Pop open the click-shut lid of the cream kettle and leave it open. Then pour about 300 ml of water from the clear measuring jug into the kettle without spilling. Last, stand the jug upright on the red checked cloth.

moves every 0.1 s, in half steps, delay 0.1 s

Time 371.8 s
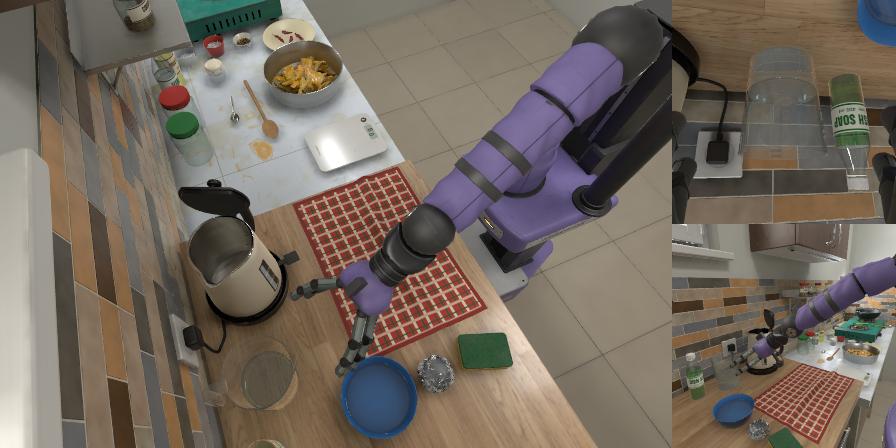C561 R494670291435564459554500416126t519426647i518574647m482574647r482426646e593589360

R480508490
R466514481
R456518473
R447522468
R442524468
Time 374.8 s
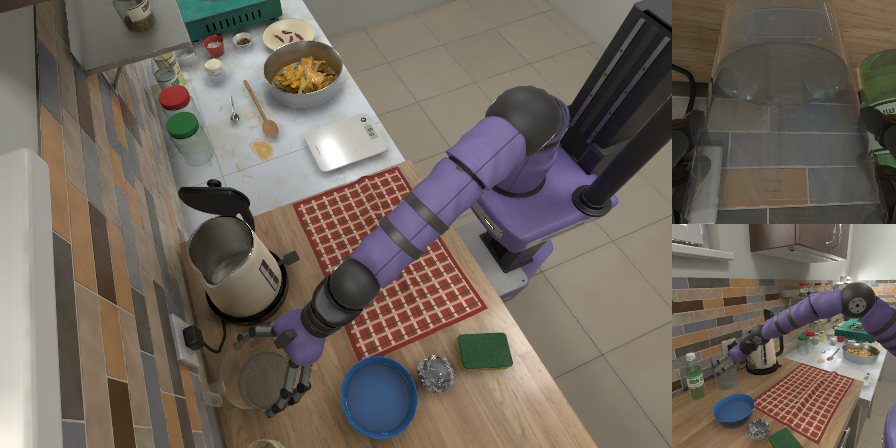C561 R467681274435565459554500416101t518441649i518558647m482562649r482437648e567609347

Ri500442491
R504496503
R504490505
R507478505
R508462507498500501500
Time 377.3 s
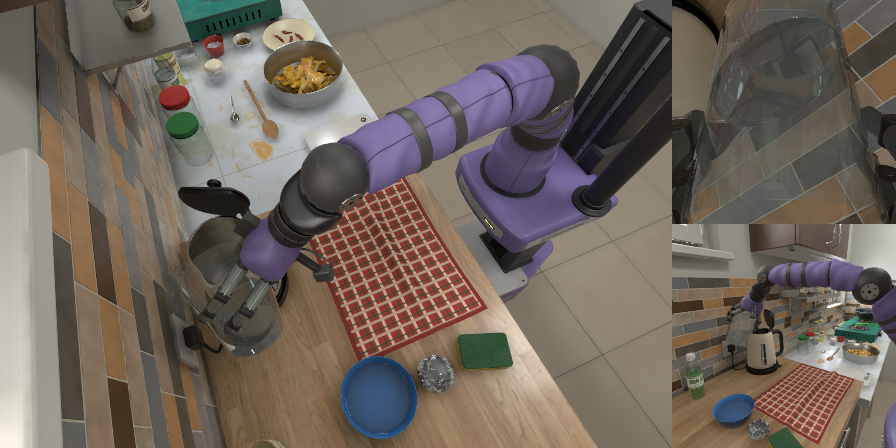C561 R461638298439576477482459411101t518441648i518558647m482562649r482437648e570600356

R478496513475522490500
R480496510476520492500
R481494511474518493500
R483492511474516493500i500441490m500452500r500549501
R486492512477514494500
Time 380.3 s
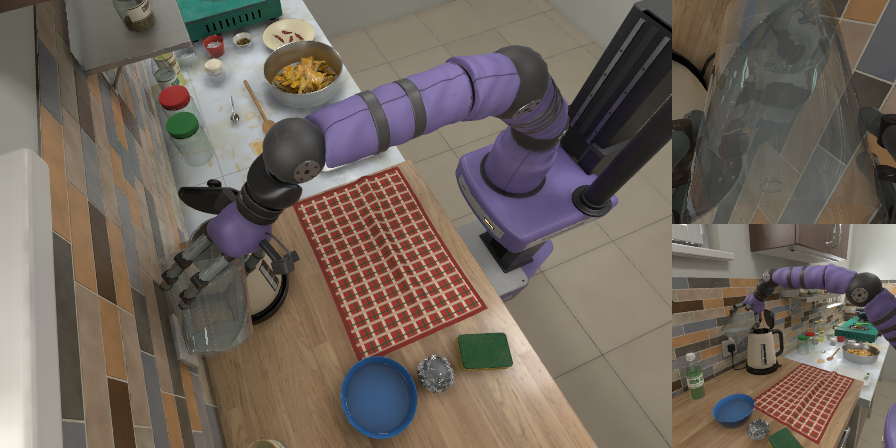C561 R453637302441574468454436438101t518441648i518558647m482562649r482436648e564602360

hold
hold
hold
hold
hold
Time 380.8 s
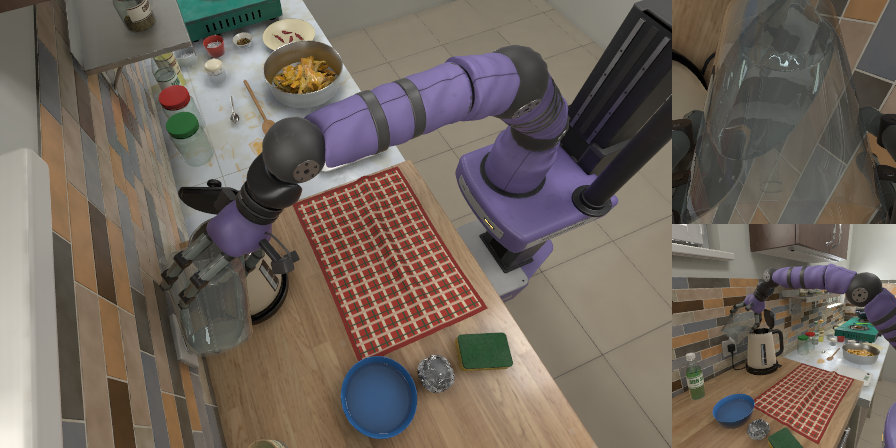C561 R453637302441574468454436438101t518440648i518557648m482562649r482436648e564602360

Ri499439489m499454500r499548501
Ri499439489m499454500r499548501
Ri499439489m499454501r499548501
Ri499439489m499454501r499548502
R503496501i499439489m499454501r499547502
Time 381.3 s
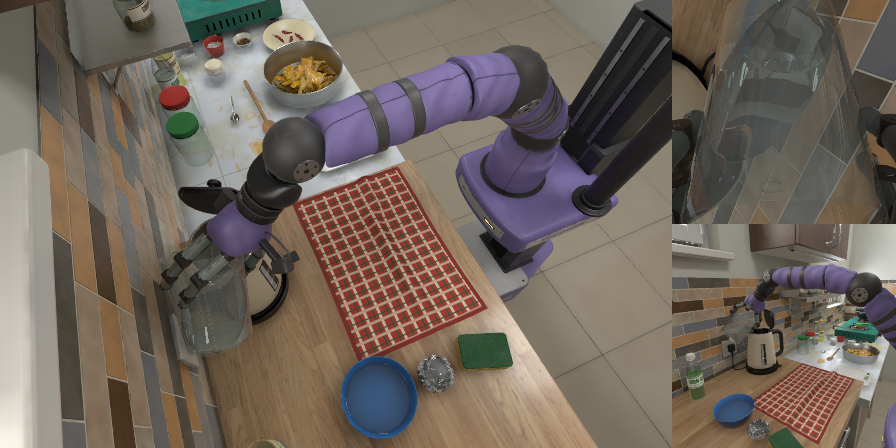C561 R453637302441574468454436438101t518440648i518557648m482562649r482436648e564602360

Ri499439489m499454501r499547502
Ri499438489m499454501r499547502
Ri499438489m499454501r499547502
Ri499438489m499454501r499547502
Ri499438489m499455501r499547502
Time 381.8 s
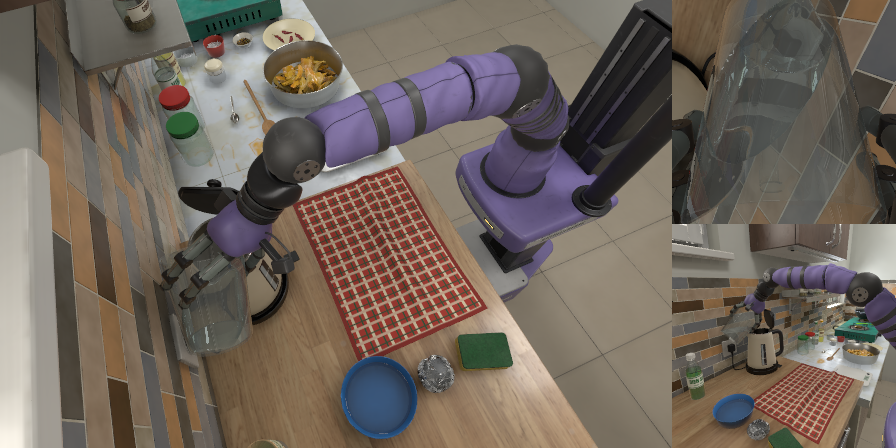C561 R453637302441574468454436438101t518440648i518557648m482562649r482436648e564602360

Ri499438489m499455501r499547502
Ri499438489m499455501r499547502
Ri499438488m499455500r499547501
Ri499438488m499455500r499547501
Ri499438489m499455501r499547502
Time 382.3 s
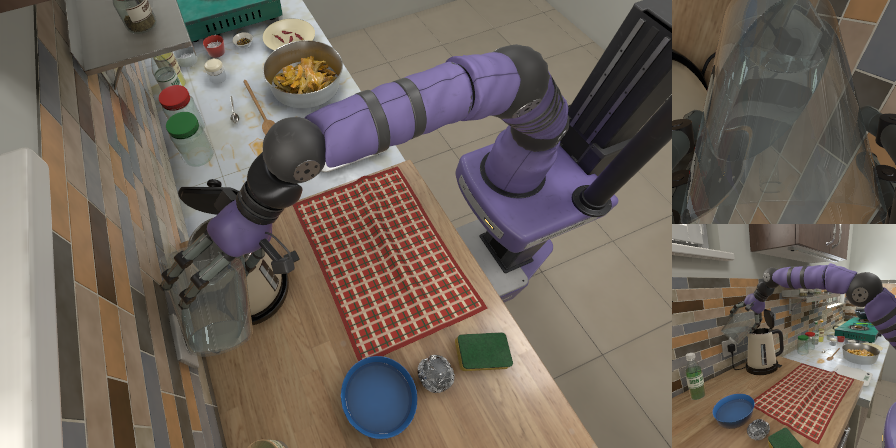C561 R453637302441574468454436438101t518440648i518557648m482562649r482436648e564602360

Ri499438489m499455501r499547502
Ri499438489m498455501r499547502
Ri499438489m498455501r498547502
Ri499438489m498455501r498547502
Ri499438488m498455501r498547502
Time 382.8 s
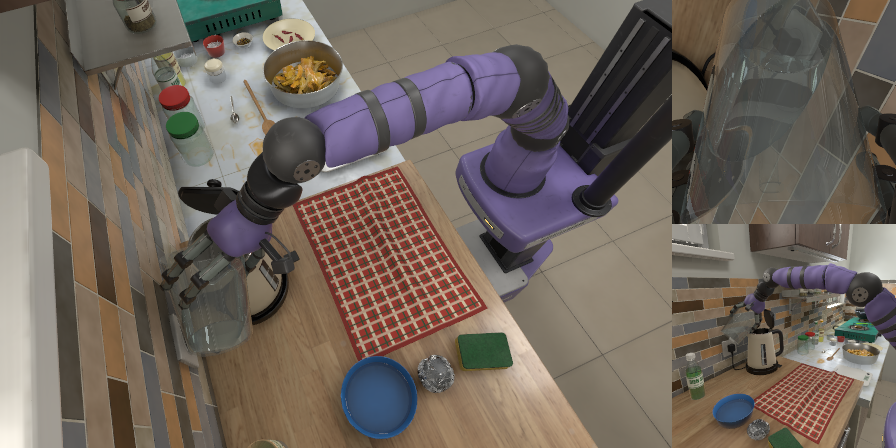C561 R453637302441574468454436438101t518440648i518557648m482561649r482436648e564602360

Ri499438488m498455501r498547502
R501494502493502499500i499438488m498455501r498547502
R502492504488504499500i499438488m498455501r498547502
R499492507486506498500i499438488m498455501r498547502
R497492508484506499500i498438488m498455501r498547502
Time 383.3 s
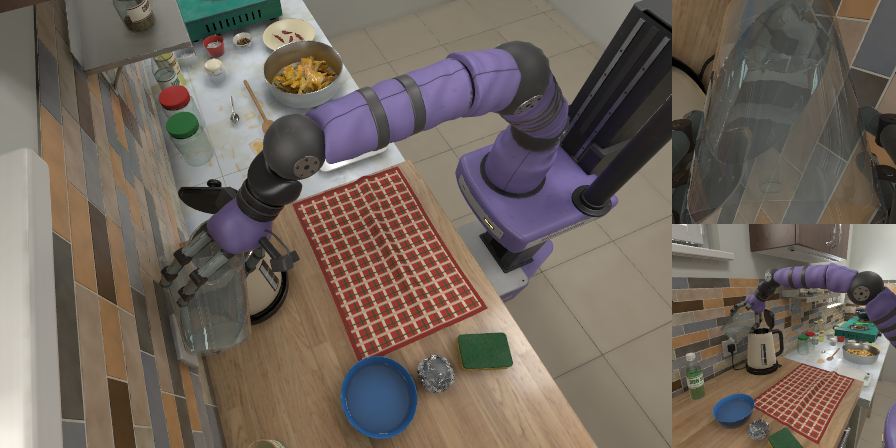C561 R453637303441572465452433444101t518440648i518557648m482561649r482436648e564600361

R497494508481506498500i498438488m498455501r498547502
R499494507481504498500i498438488m498455501r498547502
R499494507482502500500i498438488m498456501r498547502
R499496507484502499500i498438488m498456501r498547502
R501494506484500499500i498438488m498456501r498547502
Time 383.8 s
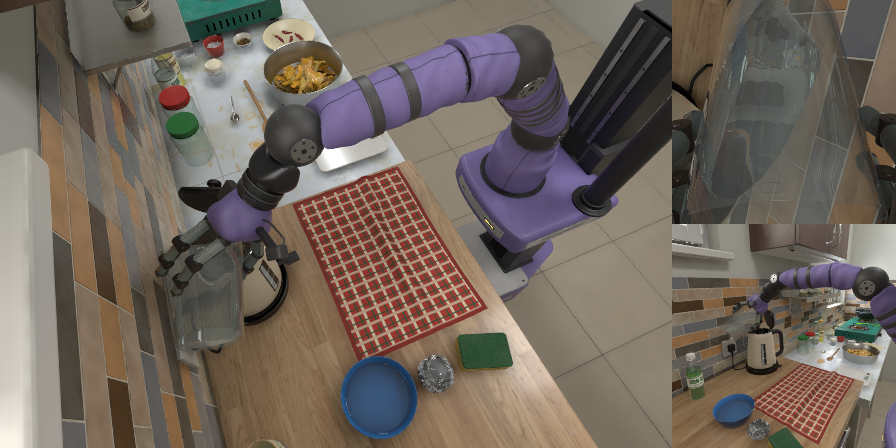C561 R452636304440567456449426457101t518440648i518557648m482561649r482436648e565597366

R501494506484500499500t501537499i498438488m498456501r498547502
R502494508484500499500i498438488m498456501r498547502
R502492508484500499500i498438488m498456501r498547502
R502492508484500499500i498438488m498456501r498547502
R502494508484500499500i498438488m498456501r498547502
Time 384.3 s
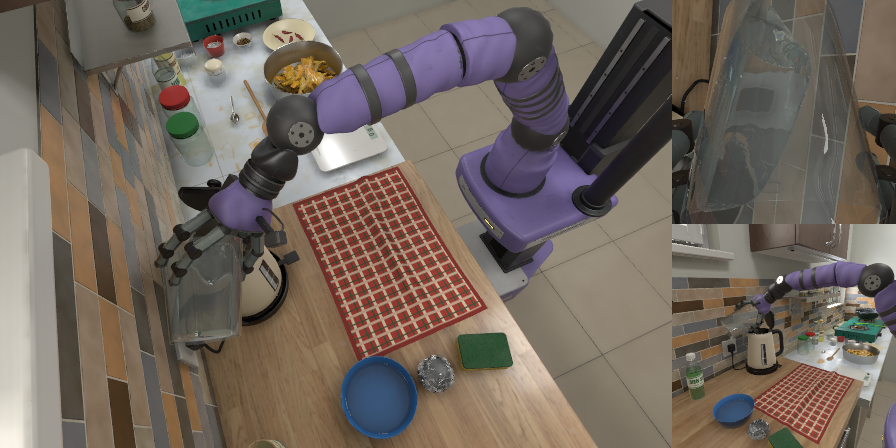C561 R452635305441561447448421466101t518440648i518557648m482561649r482436648e565595371

R500492509484500499500i498438488m498456501r498547502
R500492509484500499500i498438488m498456501r498547502
R502494508486500498500i498438488m498456501r498547502
R502494508486500498500i498438488m498456501r498547502
R502492508486500498500i498438488m498456501r498547502
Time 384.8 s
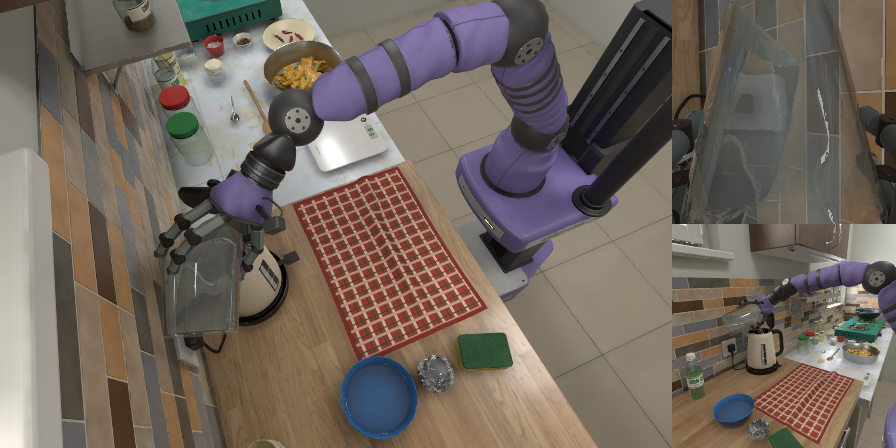C561 R452634307442554439447418479101t518440648i518557648m482561649r482436648e564593378

R500492509488500499500i498438488m498456501r498547502
R500494504491500500500i498438488m498456501r498547502
R502496504491500500500i498438488m498456501r498547502
Ri498438488m498456501r498547502
Ri498438488m498456501r498547502e501500493
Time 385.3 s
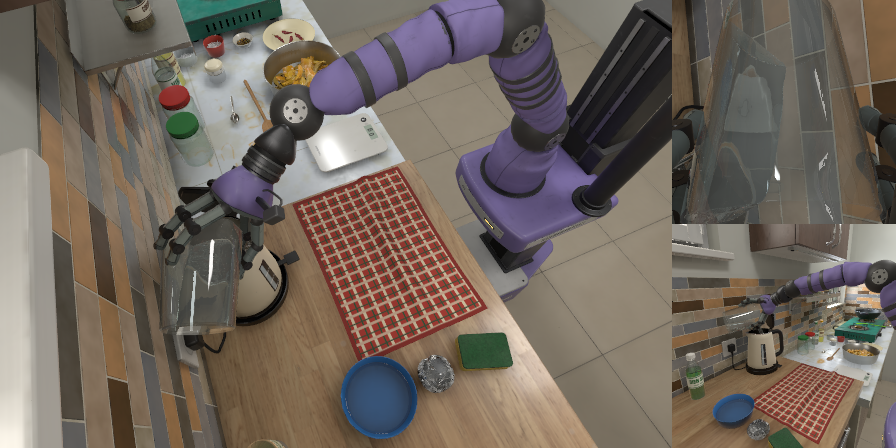C561 R451633308442549435446417486101t518440648i518557648m482561649r482436648e564592381

Ri498438488m498456501r498547502
Ri498438488m498456501r498547502
Ri498438488m498456501r498547502
Ri498437488m498456501r498547502
Ri498437488m498456501r498547502
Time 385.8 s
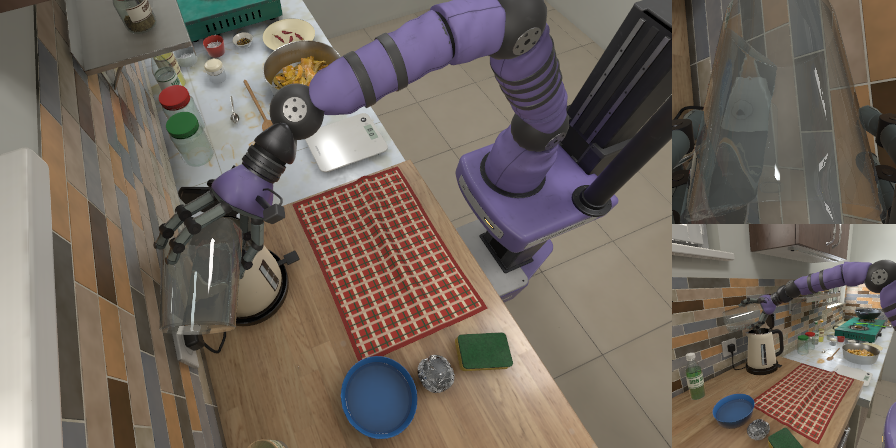C561 R451633308442549435446417485101t518440648i518557648m482561649r482436648e564592380

Ri498437488m498456501r498547502
Ri498438488m498456501r498547502
Ri498438488m498456501r498547502
Ri498437488m498456501r498547502
R500498500500500500500i498437488m498456501r498547502
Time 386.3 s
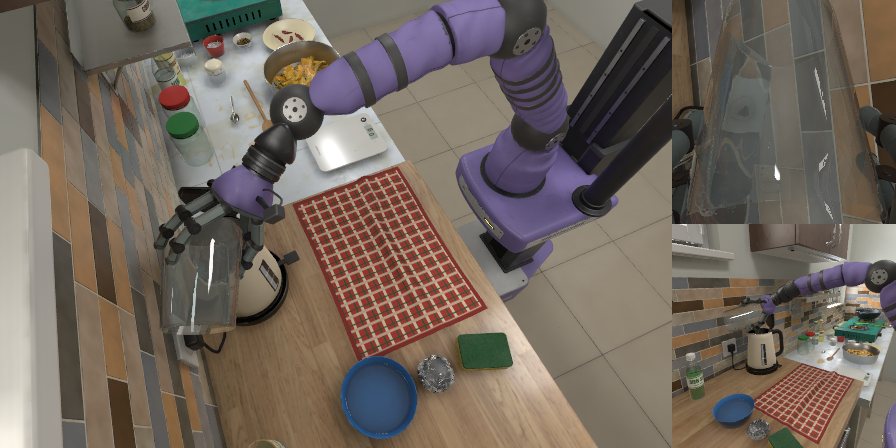C561 R451633308442549435446417485101t518440648i518557648m482561649r482436648e564592380

R501500497505500502500i498437488m498456501r498547502
R502500495512500501500i498437488m498456501r498547502
R502502490519500502500i498437488m498457501r498547502
R503504488523500502500i498437488m498457501r498547502
R502506486529498504500i498437488m498457501r498547502
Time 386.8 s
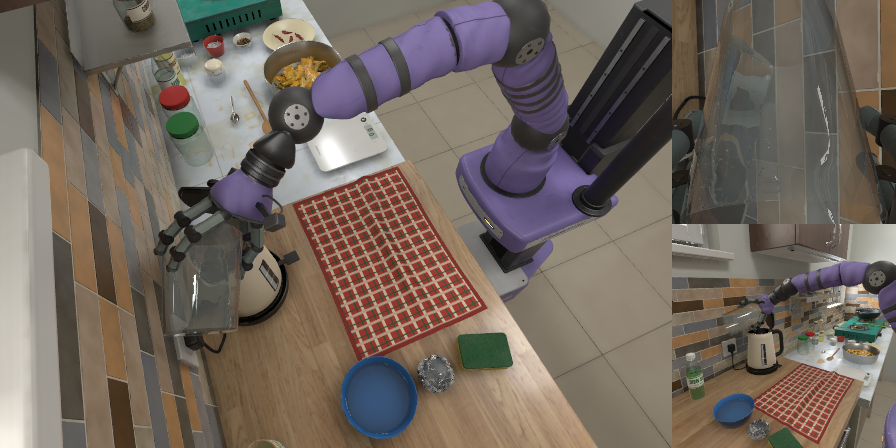C561 R452634307442555441447419476101t518440648i518557648m482561649r482436648e565593377

R504506485533498504500i498437488m498457501r498547502
R504506485535498503500i498437488m497457501r498547502
R506504484535496503500i498437488m497457501r498546502
R509502487534492506500i498437488m497457501r497546502
R514502487532490507500i498437488m497457501r497546502
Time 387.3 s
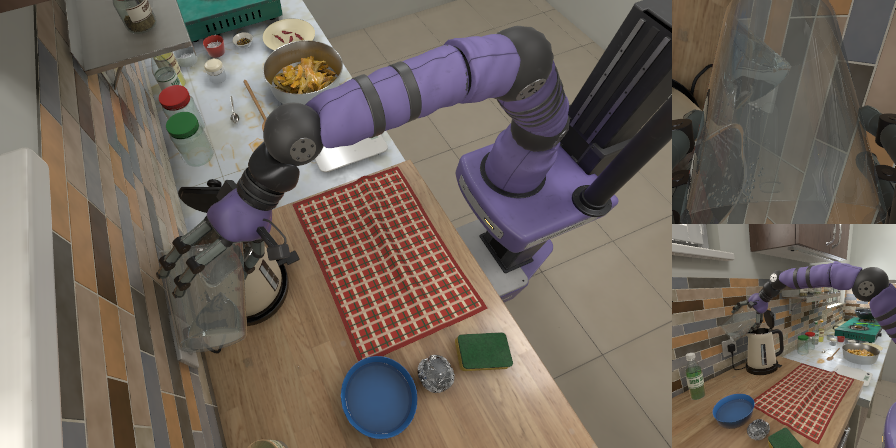C561 R453637303441571461452430446101t518440648i518557648m482561649r482436648e565599363

R515500486529486506500i498437488m497457501r497546502
R517500485528484506500i498437488m497457501r497546502
R518502487529482508500i498437488m497457501r497546502
R522500487529480508500t501537498i498437488m497457501r497546502
R522498491528482506500i498437488m497457501r497546502
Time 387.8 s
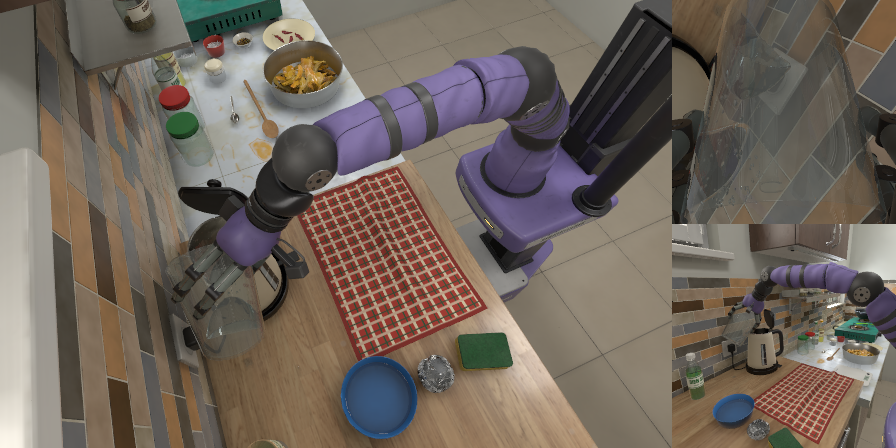C561 R457638300441576472465445424101t518440648i518557648m482561649r482436648e566601358

R522490494524482508500i498437488m497457501r497546502
R520476495520484508500i498437488m497457501r497546502
R519458497516488506500i498437488m497457501r497546502
R513438500511492504500i498437488m497457501r497546502
R512422501506496504500i498437488m497457501r497546502
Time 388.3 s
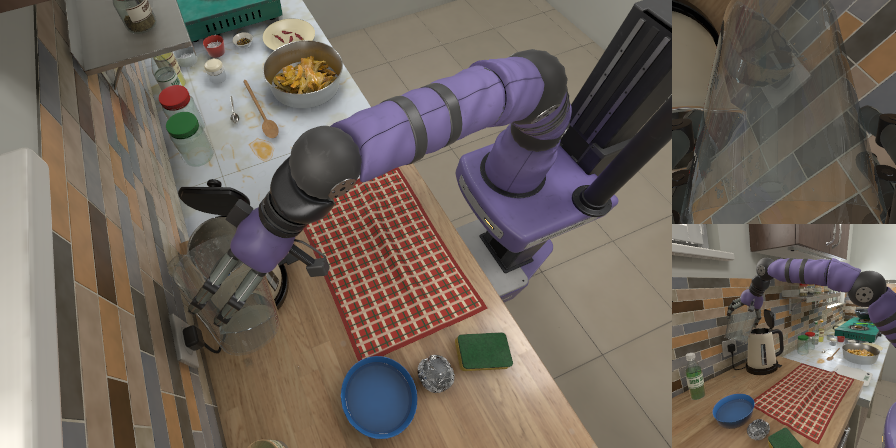C561 R463629298440577479481460410101t519440648i518557648m482561649r482436648e568601356

R512416505505498502500i498437488m497457501r497546502
R518422509505498502500i498437488m497457501r497546502
R527444514506496504500i498437488m497457501r497546502
R540464518508496507500i498437488m497457501r497546502
R553490523511494508500i498437488m497457501r497546502
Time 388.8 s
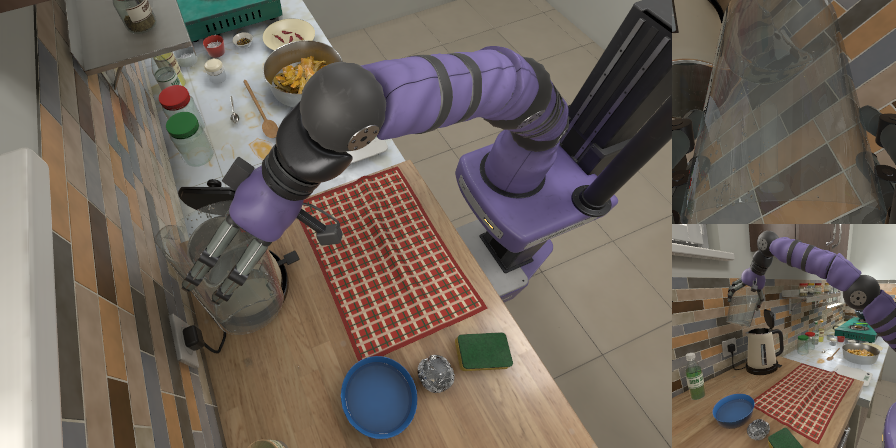C561 R469612301438576482485465407101t519440648i518557648m482561649r482436648e569600357

R562514527513492509500i498437488m497457501r497546502
R567532532515492508500i498437488m497457501r497546502
R572544534516492510500i498437488m497457501r497546502
R568558534515492508500i498437488m497457501r497546502
R563566529514492506500i498437488m497457501r497546502
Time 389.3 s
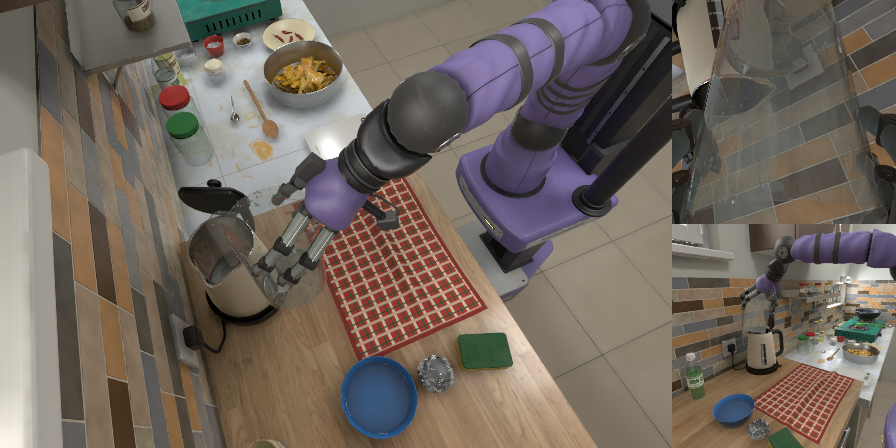C561 R485620309432572486494476403101t519440648i518557648m482561649r482436648e590586367

R555574526514494506500i498437488m497457501r497546502
R552578524512496507500i498437488m497457501r497546502
R549580523512496505500i498437488m497457501r497546502e530490521
R547582524512494505500i498437488m497457501r497546502e526492516
R546582522512494505500i498437488m497457501r497546502
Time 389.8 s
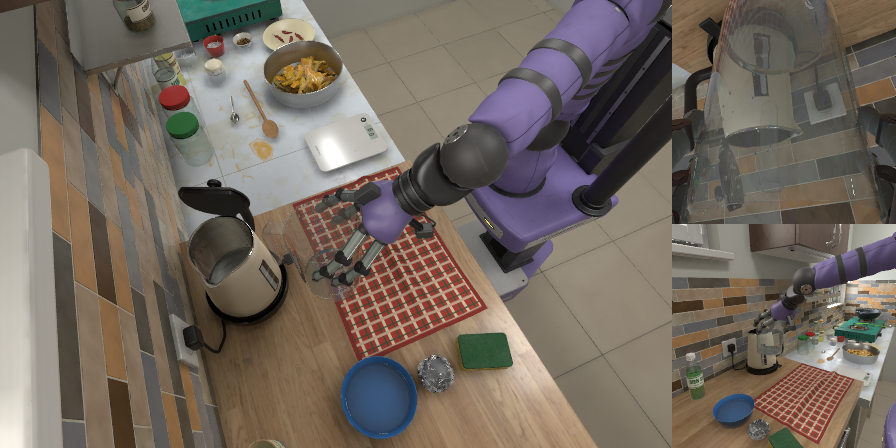C561 R500643317428568491502489401101t519440648i518557648m482561649r482436648e604580379

R546580522511496504500i498437488m497457501r497546502
R544580521511496504500i498437488m497457501r497546502
R541578520509496505500i498437488m497457501r497546502
R533572517507496505500i498437488m497457501r497546502
R524568513506498504500i498437488m497457501r497546502
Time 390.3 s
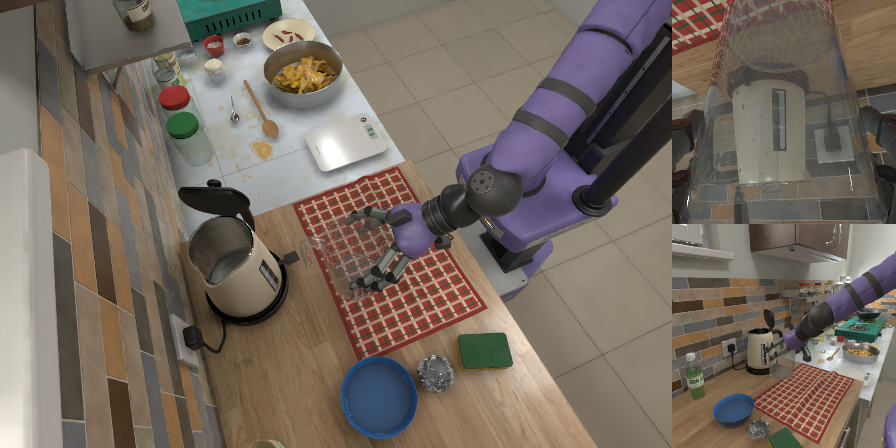C561 R511665322425565493507498400101t519440648i518557648m482562649r482436648e607580378

R514562506i498437488m497457501r497546502
R506552504502500499500i498437488m497457501r497546502
R504542503i498437488m497457501r497546502
R501532502i498437488m497457501r497546502
R500522500i498437488m497457501r497546502e510512471
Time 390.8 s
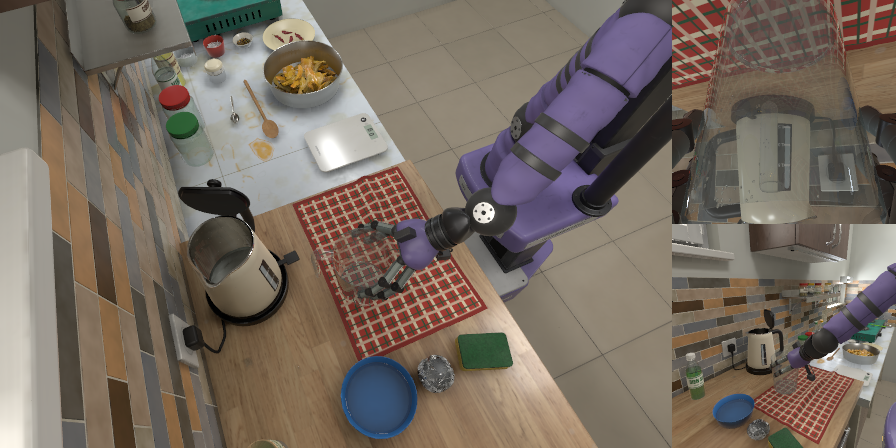C561 R513679323424565494507499400101t519440648i518557648m482562649r482436648e609583367

R501514502i498437488m497457501r497546502e509508478
R502508499i498437488m497457501r497546502e504504489
R500504500i498437488m497457501r497546502
R500502500i498437488m497458501r497546502
Ri498437488m497458501r497546502
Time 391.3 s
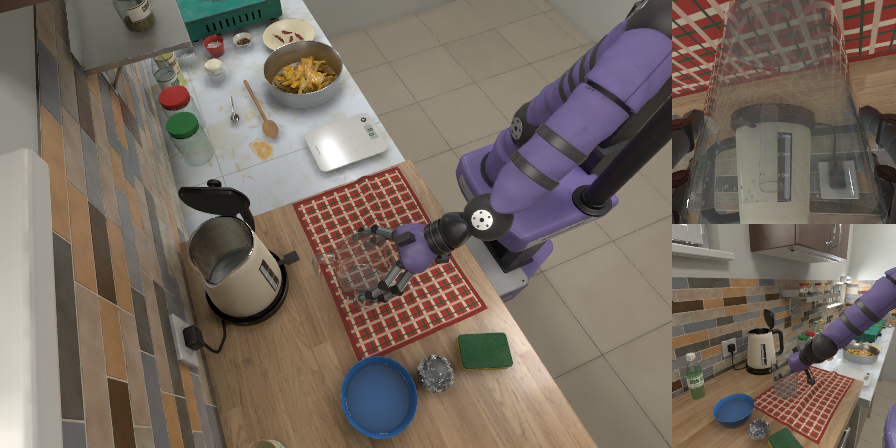C561 R513681323424565494507500400101t519440648i518557648m482562649r482436648e610584364

Ri498437488m497458501r497546502
Ri498437488m497458501r497546502
Ri498437488m497458501r497546502
Ri498437488m497458501r497546502
Ri498437488m497458501r497546502
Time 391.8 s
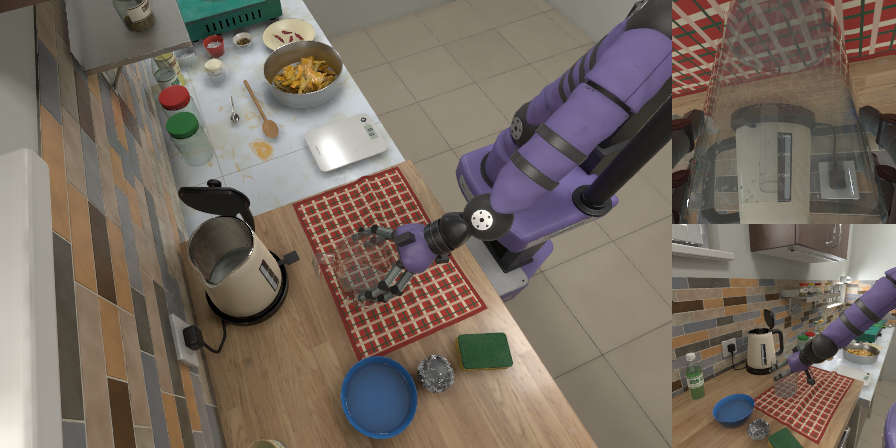C561 R513681323425565494507500400101t519440648i518557648m482562649r482436648e610584364

Ri498437488m497458501r497546502
Ri498437488m497458501r497546502
Ri498437488m497458501r497546502
Ri498437488m497458501r497546502
Ri498437488m497458501r497546502
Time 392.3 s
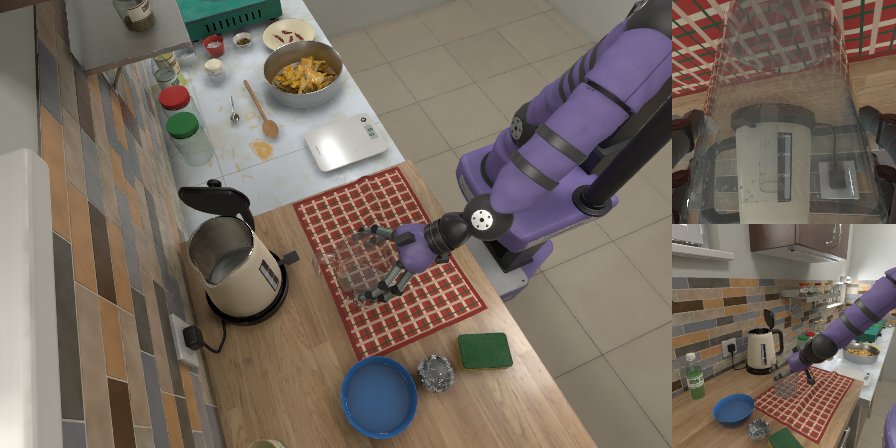C561 R513681323425565494507500400101t519440648i518557648m482562649r482436648e610584364

Ri499437488m497458501r497546502
Ri499437488m497458501r497546502
Ri499437488m497458501r497546502
Ri499437488m497458501r497546502
Ri499437488m497458501r497546502
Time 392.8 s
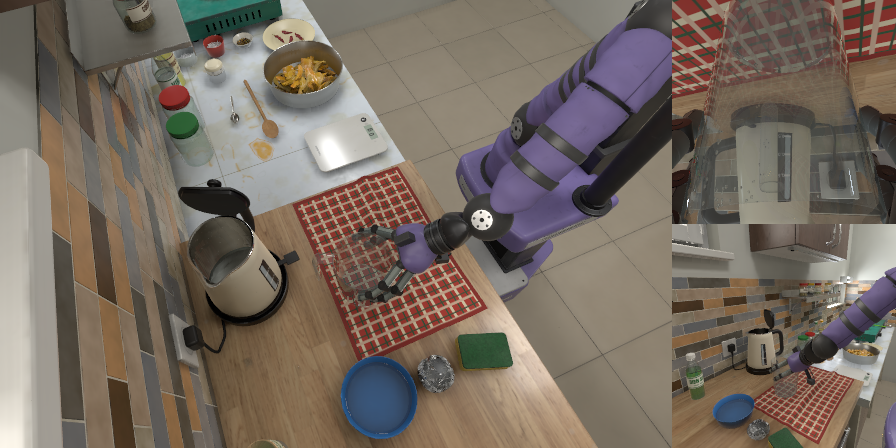C561 R513681323425565494507500400101t519440648i518557648m482562649r482436648e610584364

Ri499437488m497458501r497545502
Ri499437488m497458501r497545502
Ri499437488m497458501r497545502
Ri499437488m497458501r497545502
Ri499437488m497458501r497545502
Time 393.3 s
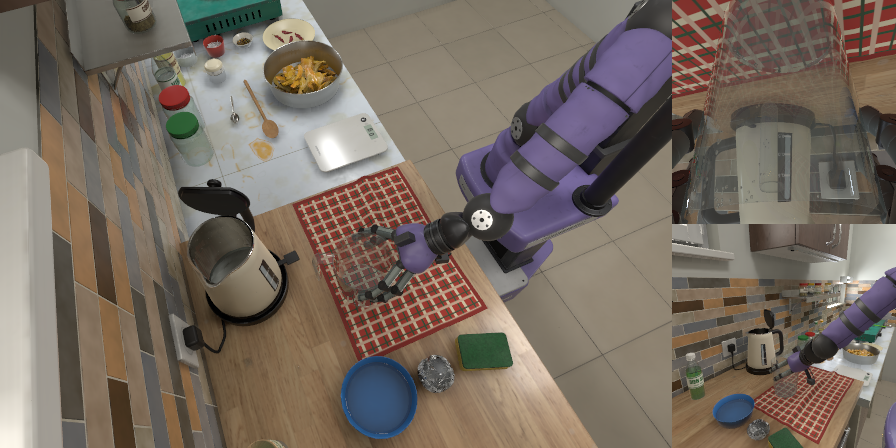C561 R513681323425565494507500400101t519440648i518557648m482562649r482436648e610584364

Ri499437488m497458501r497545502
Ri499437488m497458501r497545502
Ri499437488m497458501r497545502
Ri499437488m497458501r497545502
Ri499437488m497458501r497545502
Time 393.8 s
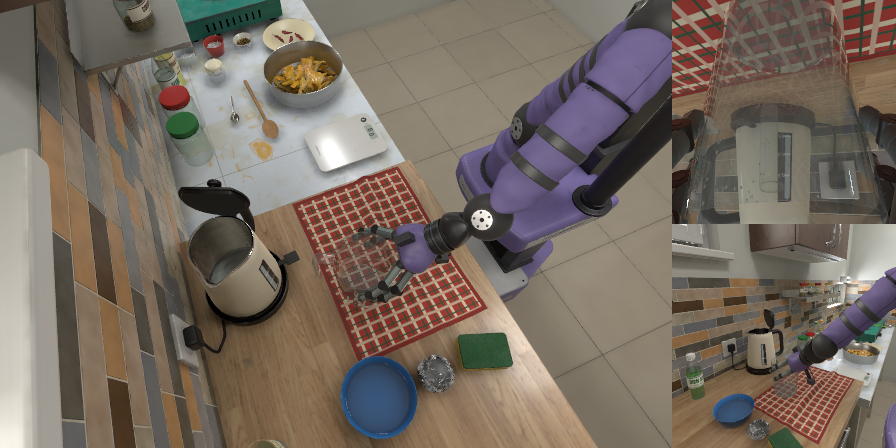C561 R513681323425565494507500400101t519440648i518557648m482562649r482436648e610584364

Ri499437488m497458501r497545502
Ri499437488m497458501r497545502
Ri499437488m497458501r497545502
Ri499437488m497458501r497545502
Ri499437488m497458501r497545502
